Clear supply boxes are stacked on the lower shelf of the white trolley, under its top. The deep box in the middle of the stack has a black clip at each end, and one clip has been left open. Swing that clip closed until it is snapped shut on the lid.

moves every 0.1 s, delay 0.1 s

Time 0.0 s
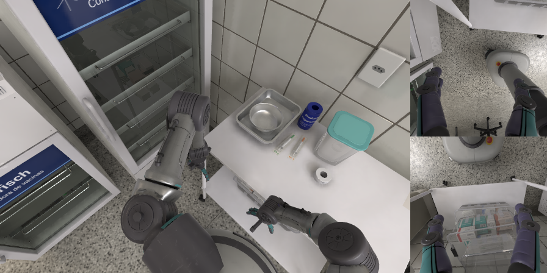C558 R550709290500600500429500570083t500450596i508549597m492549597e571624260 L495703336500600500571500430083t500550596i508451597m492451597e492604331

hold
R499500499 L501499500502501499500
R498500498 L502497499506502498500
R498500497 L503495498509504496500
R497499497 L504494497512505494500
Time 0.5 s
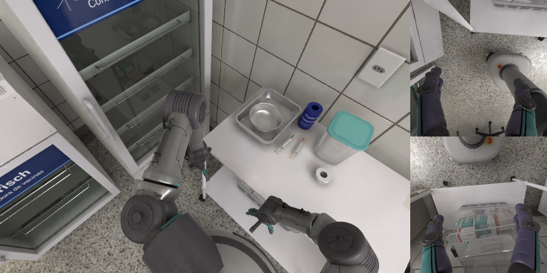C558 R549709290500600500429500570083t500450596i508549597m492549597e570624260 L495702336502600506569503428083t500550596i508451597m492451597e490604332

R497499497 L505493497515506493500
R496500496 L506492497516506493500
R496500496 L506492498515506493500
R496499496 L506493498515506493500
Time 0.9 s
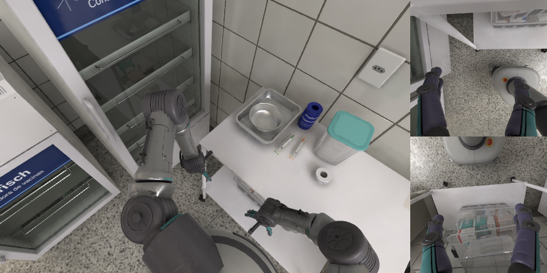C558 R548709288500600500429500570083t500450596i508549597m492549597e570624261 L498699335514595527564512424083t500550596i508451597m492451597e478605334

R496499495 L506493497516506493500
R496500495 L506492497516506493500
R496500496 L505492498515506493500
R496500497 L505493498515506493500
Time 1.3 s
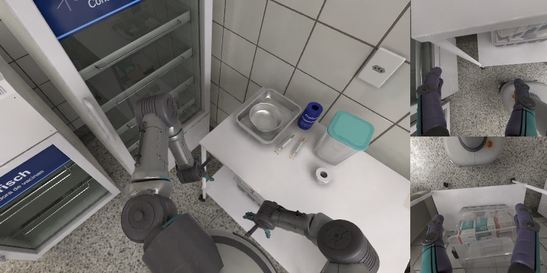C558 R546709286500600500429500570083t500450596i508549597m492549597e570623261 L501695334527585546558524422083t500550596i508451597m492451597e472609334

R497500497 L505494498515506493500
R498500497 L506494498515505493500
R498500498 L505494498512504494500
R498499498 L503495498509504496500
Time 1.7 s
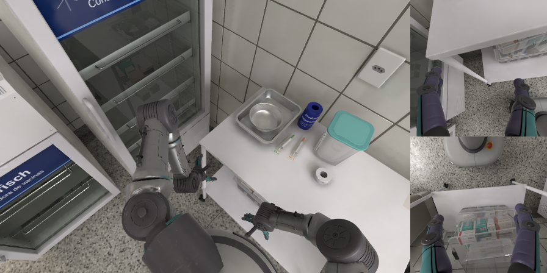C558 R545709285500600500429500570083t500450596i508549597m492549597e569622261 L503692334539569561555535424083t500550596i508451597m492451597e471615334

L501497499505502498500
L501499499502501499500
R500500500
hold
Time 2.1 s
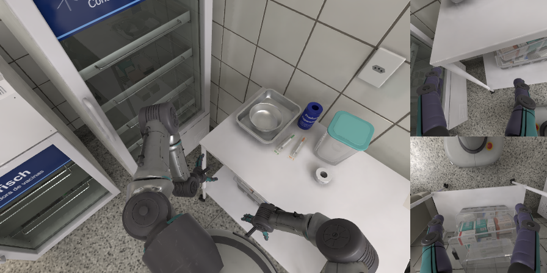C558 R545709285500600500429500570083t500450596i508549597m492549597e569622261 L504691333543564564554538425083t500550596i508451597m492451597e472617334

hold
R500501500 L499501500
R500503500e501505499 L500504500e499504500
R500507500e501508499 L500507500e499507500
R500511500e501511500 L500510500e499510500
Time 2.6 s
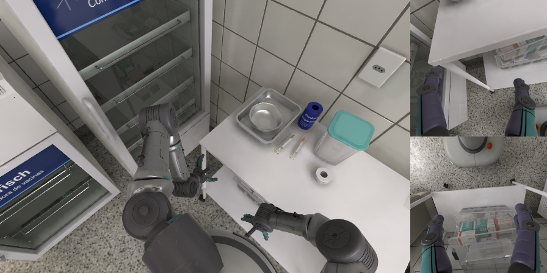C558 R545710285500600500429500570083t500450596i508549597m492549597e569622261 L504692333543564564554538425083t500550596i508451597m492451597e472618334

R500514499e500514500 L500513500e500514500
R500516499e500517500 L500517500e500517500
R500520500e499520500 L500520500e501520500
R500524500e499523500 L500523500e502523500
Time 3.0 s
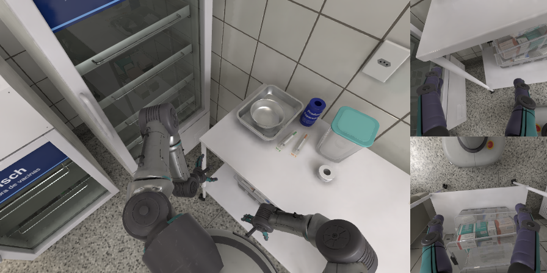C558 R545710285500600500429500570083t500450596i508549597m492549597e569622261 L504692334543564564554538425083t500550596i508451597m492451597e472617334

R500525500e499524500 L500525500e502524500
R500523500e500523500 L500523499e501523500
R500521500e500522500 L500521499e500522500
R500520500e500520500 L500520500e499521500
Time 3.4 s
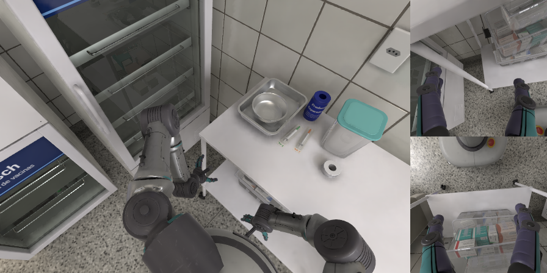C558 R545711285500600500429500570083t500450596i508549597m492549597e569623261 L504693333543564564554538425083t500550596i508451597m492451597e473618334

R500520500e500520500 L500520500e499520500
R500520500e500520500 L500520500e500520500
R500521500e500521500 L500521500e501521500
R500521500e500521500 L500522500e500522500
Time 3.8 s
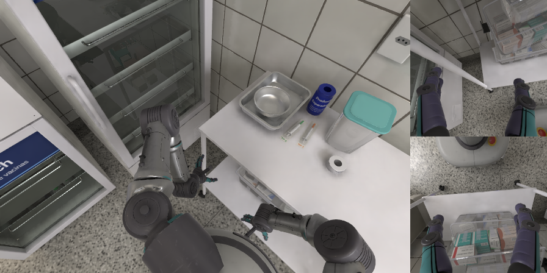C558 R545711285500600500429500570083t500450596i508549597m492549597e569623261 L504693333543564564554538425083t500550596i508451597m492451597e472618334

R500520499e500520500 L500520500e499521500
R500519499e501519500 L500518500e500519500
R500520500e500521500 L500520500e500520500
R500520500e500521500 L500521499e500521500
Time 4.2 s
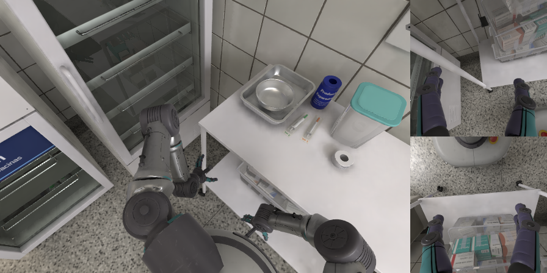C558 R545711285500600500429500570083t500450596i508549597m492549597e569623261 L504693334543564564554538425083t500550596i508451597m492451597e472618334

R500519500e500520500 L500520499e500520500
R500519500e500519500 L500519500e500519500
R500519500e500519500 L500519500e500519500
R500519500e500519500 L500519500e500519500
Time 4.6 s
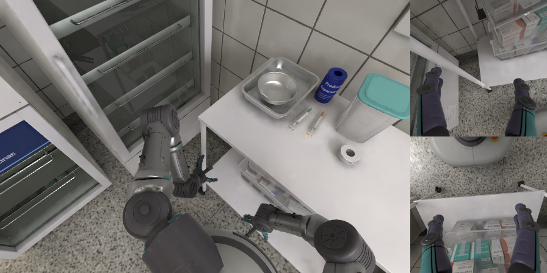C558 R545711285500600500429500570083t500450596i508549597m492549597e569624261 L504693333543564564554538425083t500550596i508451597m492451597e472619334

R500519500e500519500 L500518500e500519500
R500519500e500520500 L500518500e500519500
R500519500e500519500 L500519500e500519500
R500518499e500519500 L500519500e500519500
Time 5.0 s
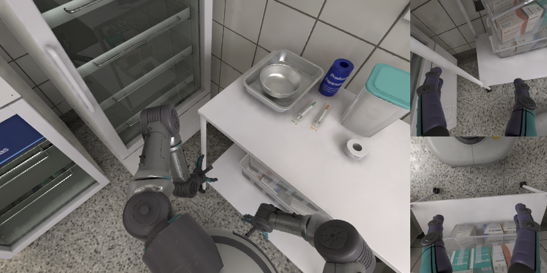C558 R545711285500600500429500570083t500450596i508549597m492549597e569623261 L504693334543564564554538425083t500550596i508451597m492451597e472618334

R499518499e500518500 L500518500e500519500
R500520500e500520500 L500519500e500520500
R500521500e500521500 L500521500e500521500
R500519500e500520500 L500519499e500520500
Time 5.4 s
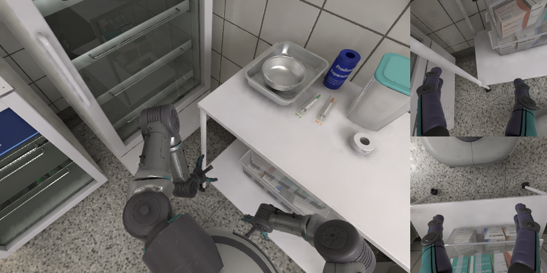C558 R545711285500600500429500570083t500450596i508549597m492549597e569623261 L504693334543564564554538425083t500550596i508451597m492451597e473618334

R500518500e500519500 L500518499e500519500
R500519500e500519500 L500519500e500519500
R500519500e500519500 L500519500e500519500
R500518500e500518500 L500518500e500518500
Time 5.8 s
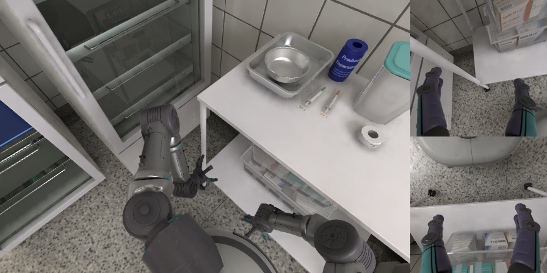C558 R545711285500600500429500570083t500450596i508549597m492549597e569623261 L504693333543564564554538425083t500550596i508451597m492451597e473618334

R500518500e500518500 L500518500e500518500
R500519500e500519500 L500518500e500519500
R500520500e500520500 L500520500e500520500
R500519500e500519500 L500520500e500520500
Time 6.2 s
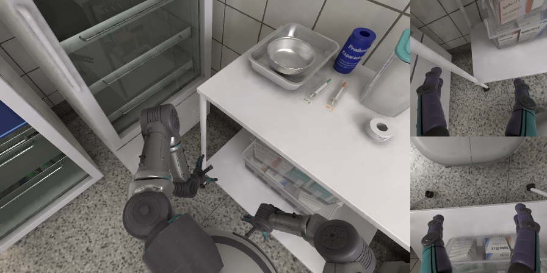C558 R545711285500600500429500570083t500450596i508549597m492549597e569623261 L504693334543564564554538425083t500550596i508451597m492451597e473618334

R500518499e500519500 L500518500e500519500
R500516499e501517500 L500516500e499517500
R500513500e502514500 L499513500e497514500
R500509500e501511500 L499509499e498511500
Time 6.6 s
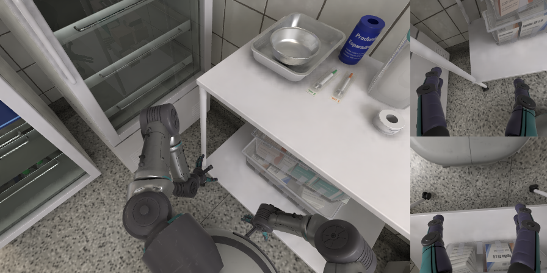C558 R545710285500600500429500570083t500450596i508549597m492549597e569623261 L504692334543564564554538425083t500550596i508451597m492451597e472618334

R500506500e501507500 L500506499e499507500
hold
hold
hold
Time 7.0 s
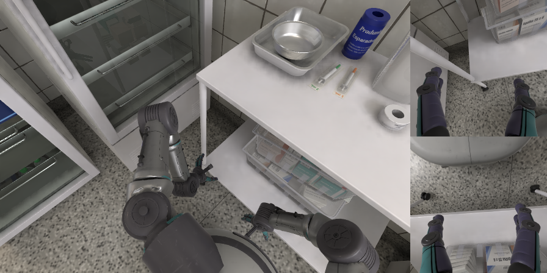C558 R545709285500600500429500570083t500450596i508549597m492549597e569622261 L504691333543564564554538425083t500550596i508451597m492451597e472617334

hold
L506496507504500499500
L513492515508501499500
L519488522512502499500
L523485528515503499500
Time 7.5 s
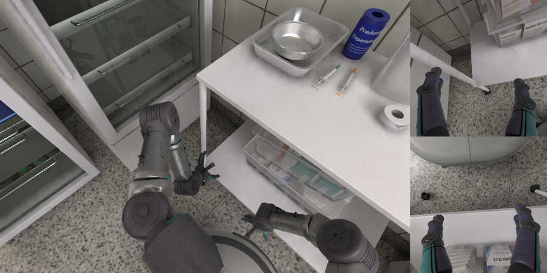C558 R545709285500600500429500570083t500450596i508549597m492549597e569622261 L507689337544560567554542427083t500550596i508451597m492451597e473617334

L526483531517503498500
L527483531517503498500
L526483532517503498500
L526483533518502498500
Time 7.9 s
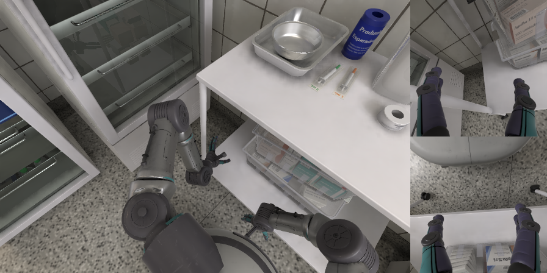C558 R545709285500600500429500570083t500450596i508549597m492549597e569622261 L518682350548541577552557437083t500550596i508451597m492451597e479615334

L525484533518501497500
L525485533517501497500
L524486532516500498500
L522487530515500498500
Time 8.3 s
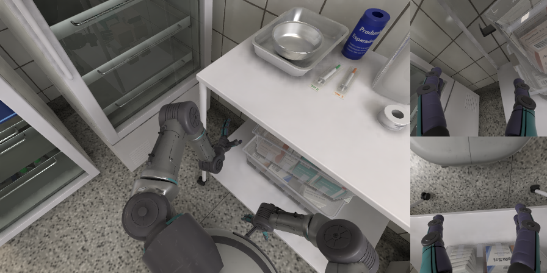C558 R545709285500600500429500570083t500450596i508549597m492549597e569622261 L529675365551518584553570453083t500550596i508451597m492451597e486616333

L517490524512500498500
L511493516508500499500
L505497508504500499500
hold
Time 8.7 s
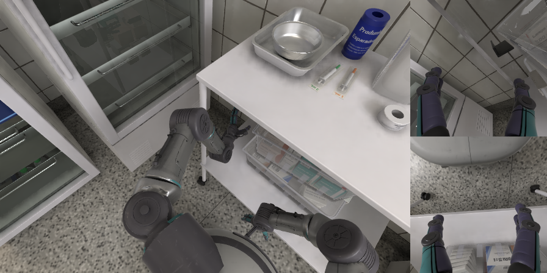C558 R545709285500600500429500570083t500450596i508549597m492549597e569622261 L537670375551501586555576466083t500550596i508451597m492451597e492619332

hold
hold
L506500508
L513500517
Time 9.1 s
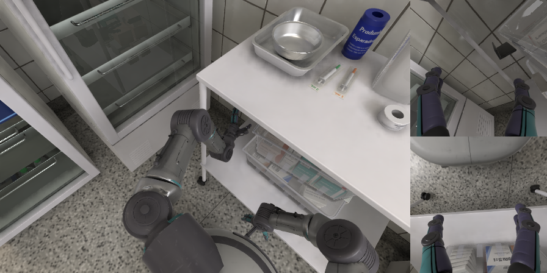C558 R545709285500600500429500570083t500450596i508549597m492549597e569622261 L537670376551500586555576467083t500550596i508451597m492451597e492620331

L517500522
L518499523
L517498522
L515496519
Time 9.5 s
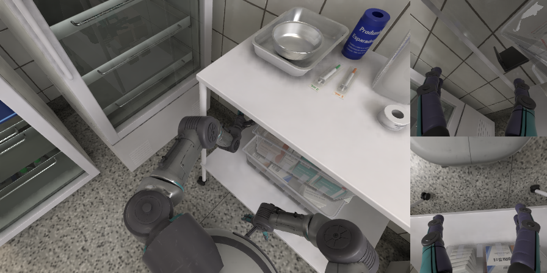C558 R545709285500600500429500570083t500450596i508549597m492549597e569622261 L545670386551500586556576467083t500550596i508451597m492451597e497624329

L511492513
L507489507
L505486502
L505485498
